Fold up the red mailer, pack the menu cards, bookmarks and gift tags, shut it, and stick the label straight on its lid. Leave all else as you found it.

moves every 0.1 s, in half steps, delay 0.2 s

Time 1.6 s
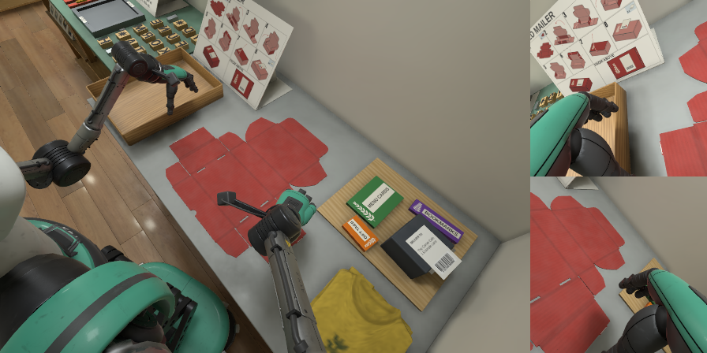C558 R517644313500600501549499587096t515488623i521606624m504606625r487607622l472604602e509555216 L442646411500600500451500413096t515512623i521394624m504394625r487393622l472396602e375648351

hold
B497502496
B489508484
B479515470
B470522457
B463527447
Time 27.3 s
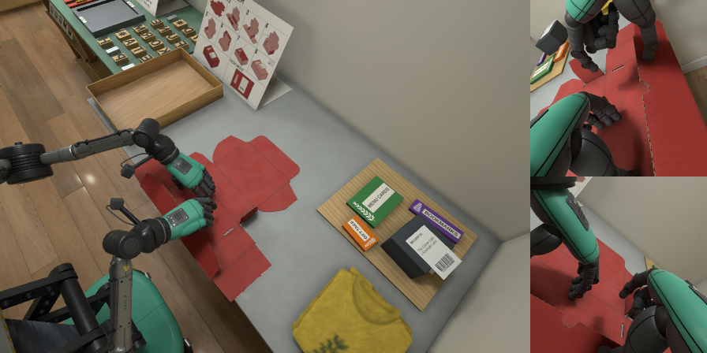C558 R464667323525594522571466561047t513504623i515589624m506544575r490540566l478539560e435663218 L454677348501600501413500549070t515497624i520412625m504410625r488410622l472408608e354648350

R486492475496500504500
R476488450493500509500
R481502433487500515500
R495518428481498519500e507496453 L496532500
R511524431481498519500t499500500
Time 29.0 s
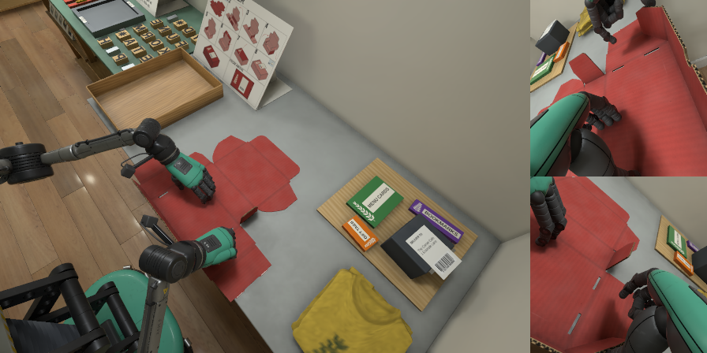C558 R477670303499600500576501565048t512504623i515589624m506544575r490540566l478539560e443659213 L454677348501600500413501549070t515497624i520412625m504411625r488410622l472408608e354648350

R455502538t502500500
R446504522t503500500
R451504510t503500500
R472502504t503499500
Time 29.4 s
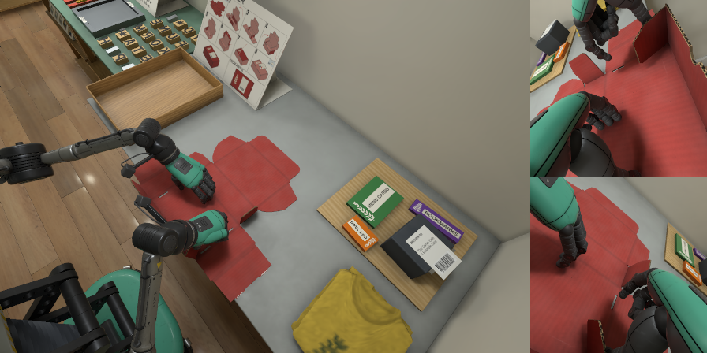C558 R468670314500600500576500565046t512505623i515589624m506544575r490540566l478539560e440661223 L454677348501600500413501549070t515497624i520412625m504411625r488410622l472408608e354648350

R492502503t503499500
hold
Rt502498500
Rt502498500
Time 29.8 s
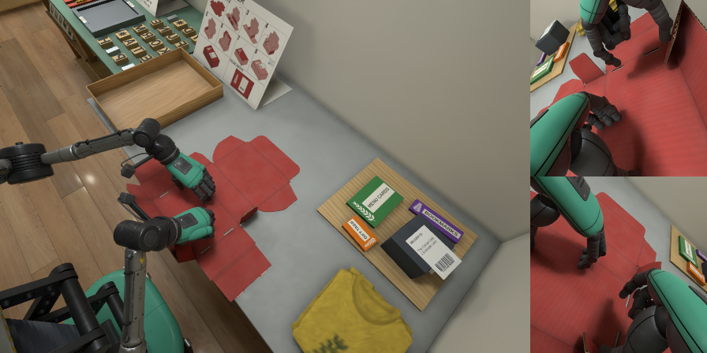C558 R462670314500600500576500565046t515505623i515589624m506544575r490540566l478539560e439661223 L454677348501600500413501549070t515497624i520412625m504411624r488410622l472408608e354648350

hold
Rt501499500
Rt500499500
Rt499499500
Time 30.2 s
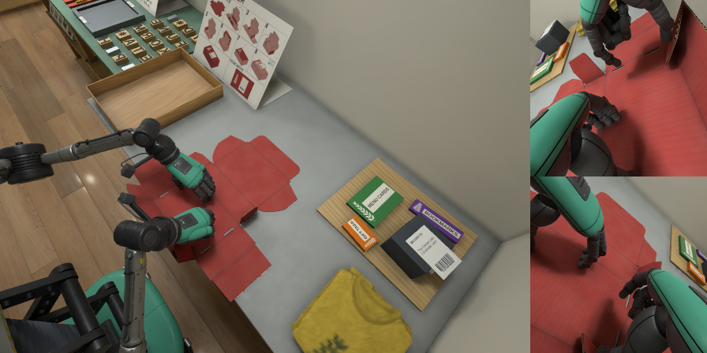C558 R462670314500600500576500565047t516504623i515589624m506544575r490540566l478539560e439661223 L454677348501600500413500549070t515497624i520412625m504411624r488410622l472408608e354648350

Rt498499500
Rt497499500
R502500502t497499500
R515482509t497500500
R532458520500498500500
R539444507504488496500
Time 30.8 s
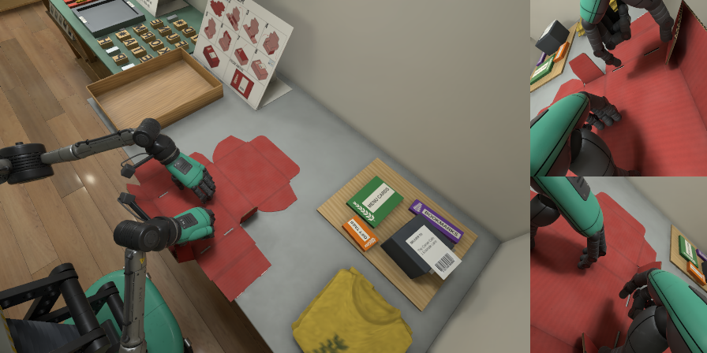C558 R463669314500600500576500565047t513504623i515589624m506544575r490540566l478539560e440661224 L454677348501600500413500549070t515497624i520412625m504411624r488410622l472408608e354648350

R539440483511476489500t503500501
R537452461517466487500t504500500
R534472447519460489500
R532494441519458491500e501490382
